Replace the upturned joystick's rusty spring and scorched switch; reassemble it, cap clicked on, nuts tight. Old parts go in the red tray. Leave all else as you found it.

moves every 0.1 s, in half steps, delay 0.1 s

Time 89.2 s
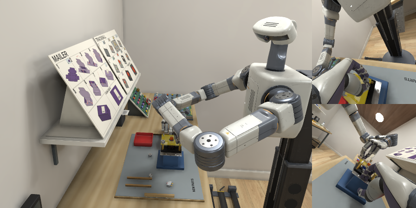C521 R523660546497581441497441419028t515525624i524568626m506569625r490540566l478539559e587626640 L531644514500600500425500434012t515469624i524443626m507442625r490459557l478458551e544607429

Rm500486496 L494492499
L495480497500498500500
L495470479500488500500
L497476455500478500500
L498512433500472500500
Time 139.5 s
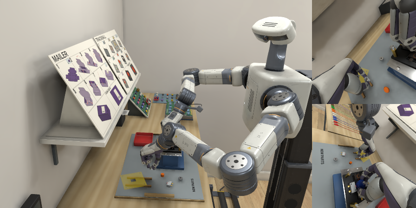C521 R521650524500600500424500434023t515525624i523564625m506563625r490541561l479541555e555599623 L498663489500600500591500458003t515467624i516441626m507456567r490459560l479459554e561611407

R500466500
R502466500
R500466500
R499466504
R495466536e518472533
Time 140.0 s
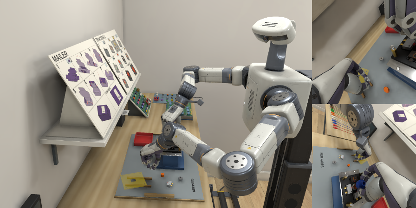C521 R521642524500600500424500434023t515525624i523563625m506563625r490541561l479541555e554594623 L498663489500600500591500458003t515467624i516441626m507456567r490459560l479459554e561611407

R491468570e540472560
R488486594e555486571
R489512597e560498568
R486536592t499504499i500498500e560508559
R487556580
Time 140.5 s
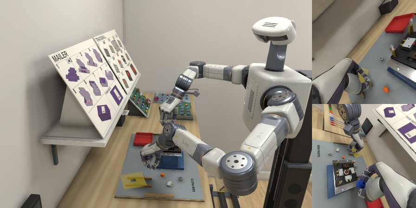C521 R519639544500600500424500435023t515525624i523563625m506563625r490541561l479541555e564590636 L498663490500600500591500458003t515467624i516441626m507456567r490459560l479459554e561611407

R491574564
R494586551
R497590536
R498588523
R499578511
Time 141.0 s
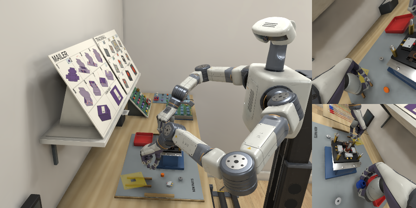C521 R517659558500600500425500434023t514525624i524563626m507563625r490541561l479541555e576598645 L498663489500600500591500458003t515467624i516441626m507456567r490459560l479459554e561611407

R499566504
R500548502
R500532500
R500516500
hold
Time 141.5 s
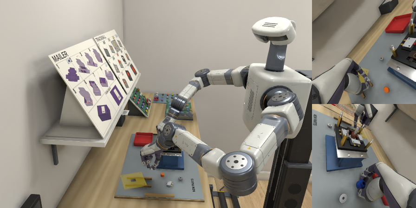C521 R516673559500600500424500434023t514525624i524563626m507563625r490541561l479541555e577605644 L498663489500600500591500458003t515467624i516441626m507456567r490459560l479459554e561611407

hold
hold
Rt500502500i500499500m500499500
Rt501500500i500499500m500499500
Rt500498500i500502500m500502500
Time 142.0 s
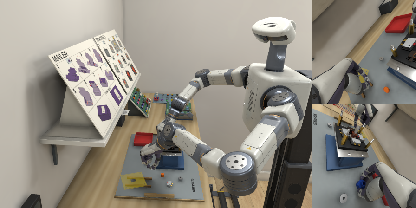C521 R516673559500600500424500434024t514525624i524563626m507563625r490541561l479541555e577605644 L498663489500600500591500458003t515467624i516441626m507456567r490459560l479459554e561611407

R498498500t500496500i500505500m500504500
R498486500t500492500i500512500m500511500r500500501l500500501e496486501
R500474500t500495500i500509500r500500502l500499502
R500464500t500499500l500498503
R502464500r500500502
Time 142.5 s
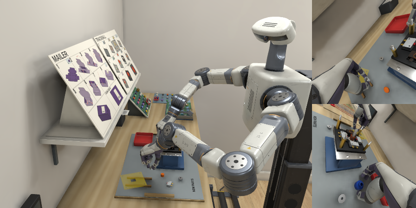C521 R516670559500600500424500434041t515518624i524574626m507574625r490541562l478540557e577603644 L498663489500600500591500458003t515467624i516441626m507456567r490459560l479459554e561611407

R500476500r500500502l500500502
R500492500r500500502
Rr500500502
Rl501500501
hold
Rt500499500i500502500m500499500
Rt500493501i498509501m499491497
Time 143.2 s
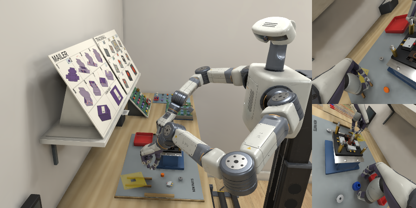C521 R516665559500600500424500434040t515519624i524574626m507574625r490541566l479539560e577601645 L498663489500600500591500458003t515467624i516441626m507456567r490459560l479459554e561611407

Rt500482501i495520501m498478480
Rt500474499i494526498m499472461
Rt501477498i494520497m501481457
Rm501493473
Rt500494499
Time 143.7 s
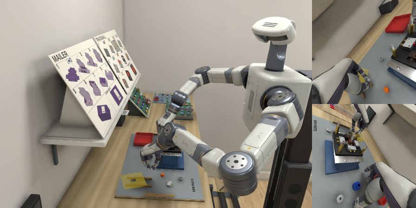C521 R516665559500600500424500434068t515491624i517604624m506544581r490541566l479539560e577601645 L498663489500600500591500458003t515467624i516441626m507456567r490459560l479459554e561611407

Rm500500497
hold
R500494500t500513502i499489502
R500484500t500515502
R500478498t500513501i500486501
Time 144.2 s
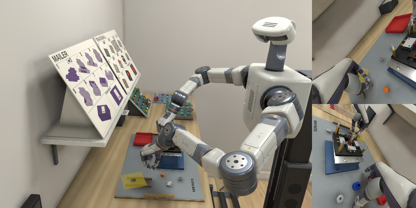C521 R516665559500600500424500434062t515494624i515598626m506543575r490541566l479539560e577601645 L498663489500600500591500458003t515467624i516441626m507456567r490459560l479459554e561611407

R500476498i500490500
R500472498i500491499
R501466496t500503498i500490499
R501462494t500509500i500489500
R501458489t500511500i500487500
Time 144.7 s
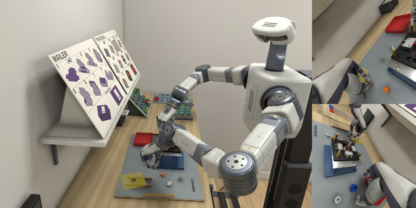C521 R516657558500600500424500435041t515506624i515581625m506543575r490541566l479539560e576598645 L498663489500600500591500458003t515467624i516441626m507456567r490459560l479459554e561611407

R502456485t500511500i500488500
R502456483t500509500i500488500
R501458479t500509500i500495500e484476492
R504460474t500510500i500495500
R505464470t500505500i500498500
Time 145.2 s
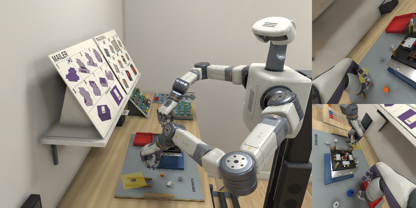C521 R517646554500600500424500435018t515522625i515566625m506543575r490541566l479539560e574593644 L498663489500600500591500458003t515467624i516441626m507456567r490459560l479459554e561611407

R506466466t500503499i500493499m500500499r500500499l500500499
R505472462t500505500i500499500r500499500l500500499
R504478458t500505499i500496499
R505482455t500503500i500502500m500500501r500500501l500500501
R505486455t500501500
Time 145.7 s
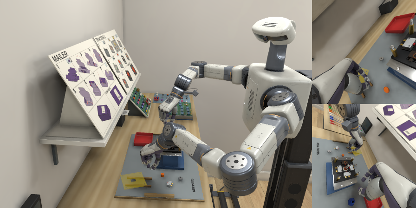C521 R518638544500600500424500434007t515530624i516560625m506543574r490540566l479539559e567590639 L498663489500600499591500458003t515467624i516441626m507456567r490459560l479459554e561611407

R505492455
R505496455
R506500457
R505504462
R504508466e479498472
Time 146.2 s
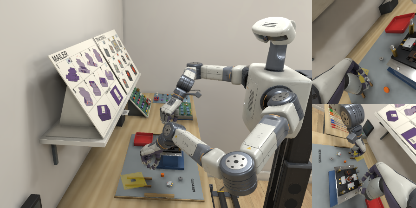C521 R520637533500600500424500434008t515530624i516562625m506543575r490540566l479539560e559591630 L498663489500600499591500458003t515467624i516441626m507456567r490459560l479459554e561611407

R505508470 Le498492499
R504508474
R503510479
R502514483
R501514487 L500500500
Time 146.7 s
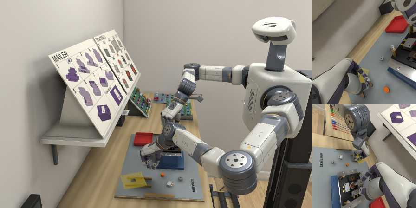C521 R521639525500600500424500434008t515530624i516562625m506543575r490540566l479539560e555591624 L498663489500600500591500458003t515467624i516441626m507456567r490459560l479459554e561610407

R501510494
hold
hold
hold
R500516500
R500530500500500498500
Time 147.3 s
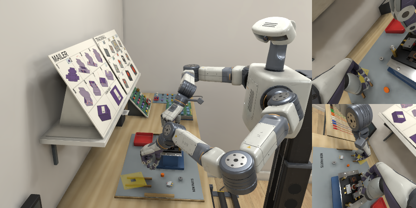C521 R521641524500600500424500434008t515530624i516562625m506543575r490540566l479539560e554592623 L498663489500600500591500458003t515467624i516441626m507456567r490459560l479459554e561610407

R500536500
R500534500
R500532502
R500526502
R500520500
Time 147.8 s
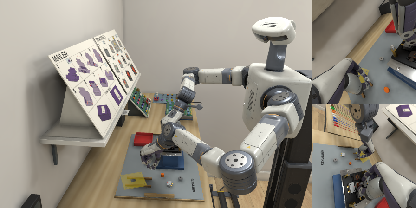C521 R521649524501600500424501434008t515530624i516562625m506543575r490540566l479539560e555597623 L498663489500600500591500458003t515467624i516441626m507456567r490459560l479459554e561610407

R500512500
hold
R500502500
hold
hold
hold
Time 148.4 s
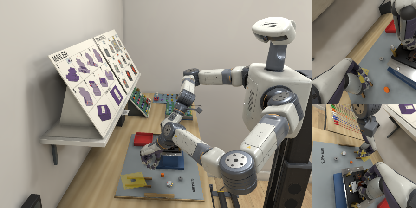C521 R521652524501600500424500434007t515531624i516562625m506543575r490540566l479539560e555599623 L498663489500600500591500458003t515467624i516441626m507456567r490459560l479459554e561610407

Rt500505500i500497500
hold
Rt500505500i500496500
Rt500502499i500498499m500500499r500500499l500500499
Rt500505498i501495498m500500497r500500497l500500498
Rl501500497
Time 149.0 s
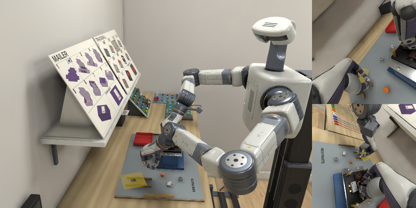C521 R521652524501600500424500434004t515533624i516561625m506543574r490540566l479539559e555599623 L498663489500600500591500458003t515467624i516441626m507456567r490459560l479459554e561610407

Rt500506499m500500497r500500497
Ri500495499m500500497r500500497l501500497
Rm500500497r500500497
Rm500500497
Rm500500497r500501498l500501499
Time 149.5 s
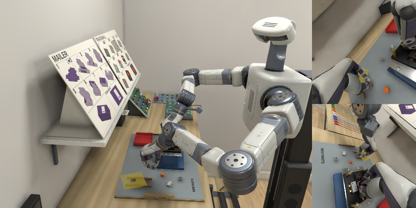C521 R521652524501600500424500434003t515534625i516560625m506544569r491540561l479539555e555599623 L498663489500600500591500458003t515467624i516441626m507456567r490459560l479459554e561610407

R500496500 L500496502
R500484500 L503478505500508500500
R500470500 L507454511500516500500
R500464500 L519434526500518500500
R500462500 L529428542500518500500
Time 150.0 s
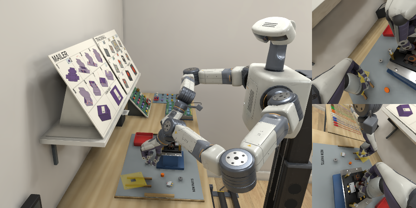C521 R521648524501600500424500435003t515534625i516560625m506544567r491541560l479540554e555598623 L499656491500600499588500452003t515467624i516441626m507456567r490459560l479459554e561608406

R500464500 L529444542500514500500
R495462505e499474506 L523466534500510500500
R481464531e512470524 L517478527500508500500
R463466559e528474545 L516480525502506500500
R452488580e537490551 L517480527502506500500
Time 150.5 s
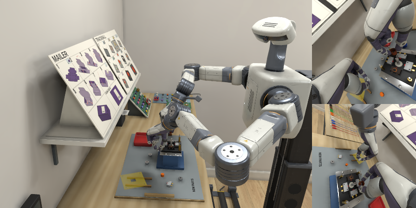C521 R518638528501600500424500434003t515534625i516560625m506544567r491541560l479540554e555591625 L505645500500600500582500443003t515467624i516441626m507456567r490459560l479459554e556604409

R446514590e541504550 L520478532500508500500
R444534592e543514547 L536472553500512500500
R444540588e536512536 L549466572500516498500
R447546585e532512531 L552474578500518498500
R447548585 L548488570500520500500
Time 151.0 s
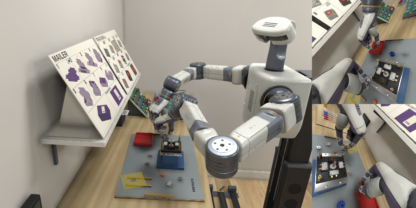C521 R504644551501600500425501434003t515534625i516560625m506544567r491541560l479540554e565592637 L514638514500600500576500435003t515467624i516441626m507456567r490459560l479459554e551603416

R449550585 L536506553500520500500
R452552580 L523520534500518500500
R456550571 L510518516500512500500
R461546559 L503508503
R472540544
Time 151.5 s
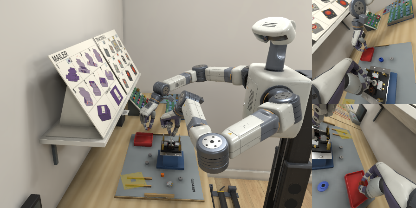C521 R491657572501600500424500434003t515534625i516560625m506544567r491541560l479540554e570597641 L521640524500600500566500424003t515467624i516441626m507456567r490459560l479459554e546605424

R483534531
R492520516
hold
hold
R500500498
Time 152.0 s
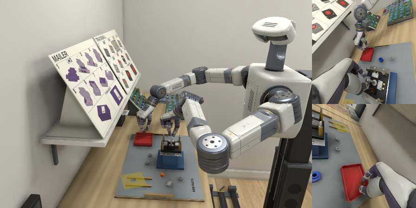C521 R488663578501600500424500434003t515534625i516560625m506544567r491541560l479540554e571600641 L521640524500600500565500424003t515467624i516441626m507456567r490459560l479459554e546605424

hold
R500506500 L500502500
R500520500 L500508500
R498530499 L500514500
R498534499e497508495 L498518500
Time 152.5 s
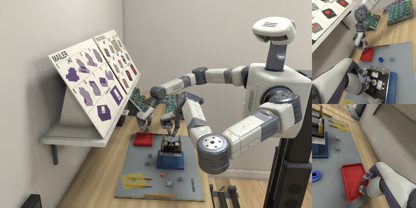C521 R488666578501600500424501435003t515534625i516560625m506544567r491541560l479540554e571601640 L521641524500600500566500424003t515467624i516441626m507456567r490459560l479459554e546605424

R500530500500500502500 L498522500
R500526502 L500526500
R500520500 L502528500
R500514500 L502528500e505508497
R500508500 L500526500
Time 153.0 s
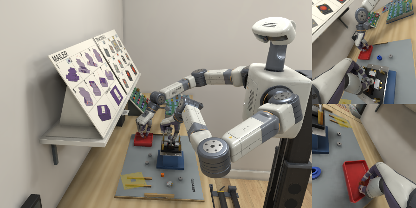C521 R488672577500600500424500435003t515534625i516560625m506544567r491541560l479540554e570603639 L521647524500600500565500424003t515467624i516441626m507456567r490459560l479459554e547609423

R500504500 L498520500
L500516498
L500512500
Rt502505498m500500499r499501499l500501499 L500508500
hold
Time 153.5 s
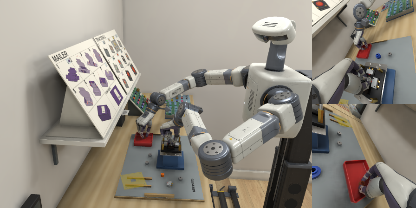C521 R488673577500600500424500435003t515534625i516560625m506544567r491541560l479540554e570604639 L521652524500600500566500424003t515467624i516441626m507456567r490459560l479459554e548610423

hold
L500500500
hold
Rt500504499i501496499 Lt501496499m500500499l500500499
Rt500501500i500499500 Lt500499500i500502500l500500499
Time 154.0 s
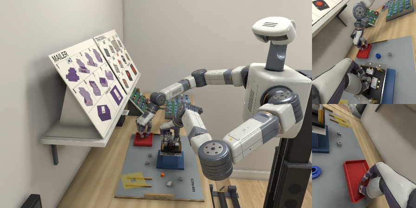C521 R488673577500600500424500435003t516534624i516560625m506544566r490542559l478541553e570604639 L521652524500600500566500424003t515467624i516441626m507456567r490459560l479459554e548611423

Rt500499500i500501500 Lt500501500i500499500m500500501l500500501
Rt500497500i499503500 Lt500503500i500497500m500500501l500500501
R500498500t500496500i499505500 Lt500503500i500497500
R500490500i500504500 L500490500i500498500
R500478500t500497500m500500502r500500502l500499502 L500478500t499503500
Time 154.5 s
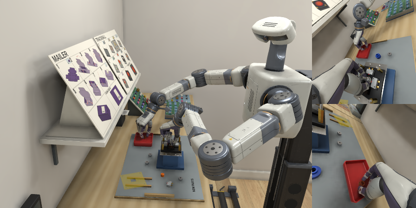C521 R488673577500600500424500435008t516531624i515564625m506544566r490542559l478541553e570604639 L521652524500600500566500424006t516468624i516438626m507456568r490459560l478459554e548611423

R500464500t499498500i500501500m500501504l500498503 L500466500t499501500i499498499m500500501r500500501
R500458500l500499502 L500458500m500501503r500500502l500500502
R500458500t499499500m500501504r500500502l500500502 L500458500t500499500i500499500m500501504
R500466498m500500502 L500466500r500500502
R500480500m500500502r500500502l501500502 L500480500m499500502r500500502l500500502
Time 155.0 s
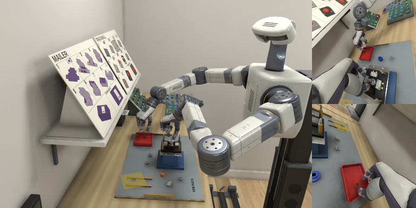C521 R488663577500600500424500435013t515528624i515566625m506545571r490542562l478540557e571600640 L521643524500600500566500425009t515470624i515436626m507457571r490459562l478459556e547607423

Rm500500502r500500502 Lm499500502r500500502
Rr500500502l500500502 Lr500500502
Rl500500501 Lm500499502r500500502
Rm500499501r500499501 Ll501501501
R504492491500506500500t500494500i500506500r500499501l501499501 L500492492502508500500t500511500i499490500r500501501
R511478479500516500500 L499478480502524500500r500501501
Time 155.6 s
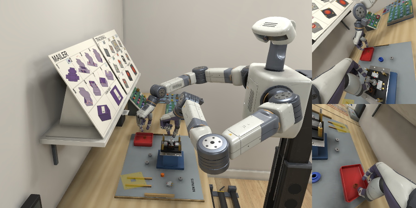C521 R488662577500600500424500435013t515528624i515567625m506544574r490541565l478540559e571599641 L521641524500600500565500424009t515470624i516436626m506456574r490459565l478460558e546606424

R523464459500524500500i500504500r500499501 L495476456500534500500l500501501
R535456440500528500500 L495486429500538500500
R541452424500528500500e483480490 L493504407500540500500
R545450415500526500500e472482478 L492520399500540500500
R548454410500526498500e463490466 L492534399500540500500
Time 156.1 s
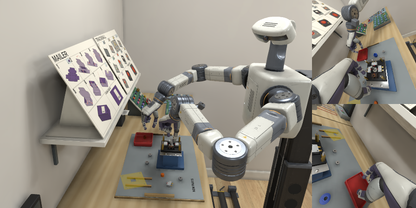C521 R494653566500600500413500451021t515522624i515572625m506544574r490540566l479539560e569596640 L520638510500600500541500409024t515480624i515426626m506456574r490460566l478461560e554601410

R548456410500528498500e456492457 L492544401500540500500
R548460410500528498500e450490447 L492554409500540500500
R550462409500528500500e445488435 L492564418500542500500
R551468407500526500500 L495570431500542500500
R549472407500526500500 L496572450500540500500
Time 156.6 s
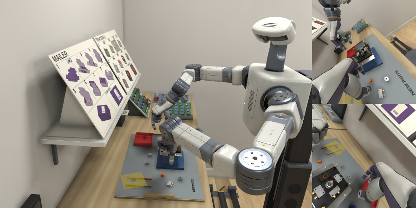C521 R509640540500600500403500476021t515522624i515572625m506544574r490540566l479539560e558593628 L518652484500600501503501400024t515480624i515426626m506456574r490460566l478461560e568603398

R548482412500528498500 L498566467500540500500
R542494422500528498500 L498556484500540500500e481516521
R534510438500526500500 L499538494498532500500e482510519
R523526459500526500500 L500516500
R513526478500520498500
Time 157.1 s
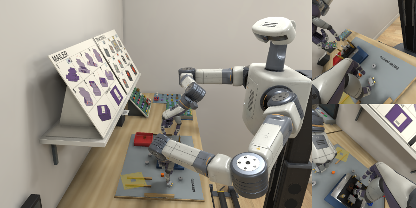C521 R520639520500600500400500500021t515522624i515572625m506544574r490540566l479539560e546593605 L518666477501600501471501404024t515480624i515426626m506456574r490460566l478461560e567608401

R506514492500510500500
R500504500 L500498500500500500500
hold
hold
R500510500 L498512500500502500500
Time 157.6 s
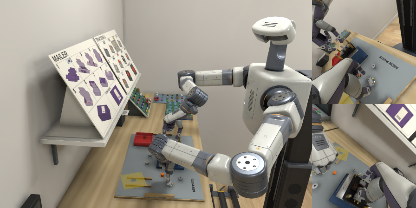C521 R521642518500600500400500507021t515522624i515572625m506544574r490540566l479539560e544596600 L518666477500600500471500404024t515480624i515426626m506456574r490460566l478461560e567608401

R500518500500500498500 L498524500
R498528500 L498530500
R498532500 L498528499
R500532500e502510500 L500524500
R502530500 L500520500
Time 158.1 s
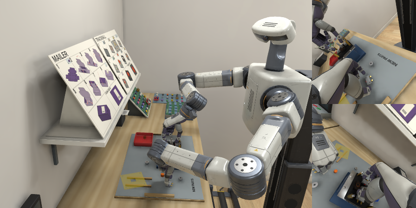C521 R521648518501600500400501507021t515522624i515572625m506544574r490540566l479539560e545599600 L517672477501600500470500405024t515480624i515426626m506456574r490460566l478461560e566610402

R500524500 L500514500
R500522500 L500508500
R498514500 L500504500
R500508500
hold
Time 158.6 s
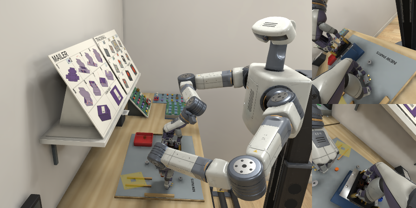C521 R520653518501600500400501507021t515522624i515572625m506544574r490540566l479539560e545601600 L517675477500600500470500405024t515480624i515426626m506456574r490460566l478461560e566612403

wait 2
Rt500505500i500495500 Lt500494500i500507499
hold
Rt500505500i500495500 Lt500495500i500506500
Rt500504500i500495500 Lt500496500i500504500
Rt500499500i500497500 Lt500496500i500504500
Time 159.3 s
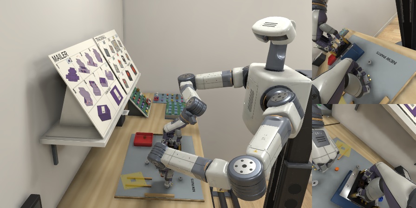C521 R521653518501600500400501507015t515526624i515567626m506543574r490540566l479539560e546602600 L517675477500600500470500405016t515475624i515432625m506456574r490460566l478461560e566612403

Rt500504499i500494499l500500499 Lt500500499i500501500
Rt501511497i501490497m500500497r500500497l500500498 Lt501495499i501506499m500500499r500500499l501500499
Rt502516496i502487496l501500497 Lt501489498i502512497m500500497r500500497l501500497
Ri502487496m500500497r500500497 Lt501486497i502515496
Rt501515496i502486496m500500497r500500497l501501497 Lm500500497r500500497l501500497
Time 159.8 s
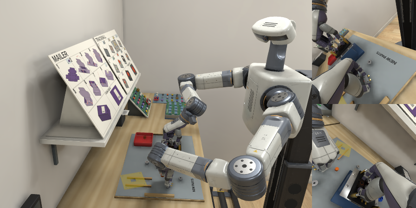C521 R521653518501600500400501507012t515527624i515565625m507544571r490540564l479539558e546602600 L517675477500600500470500405013t515473624i515435626m506456573r490460565l479461558e566612403

Rm500500497r500500497 Lt501485496i502515496m500500497r500500497l501499497
Rm500500497r500500497l500500498 Lm500500497r500500497
Rm500500497r500500497l500500498 Lm500500497r500500497l500500498
Lm500500497r500500497l500500498
Rm500500497r500501498l500501498
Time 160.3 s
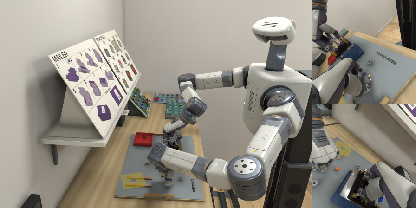C521 R521653518501600500400501507012t515527624i515565625m507544567r490540559l479539554e546602600 L517674477500600500470500405013t515473624i516435626m506456568r491460560l479460554e566612403

R500498500 L500498500m500500497r500499498l500499498
R500486500 L500486500
R500472500m500501498r500501499l500501499 L500468502500504500500
R500464500 L499448506498522500500i502515495m500499498r499499499l500499499
R500464500 L501436512496540499500
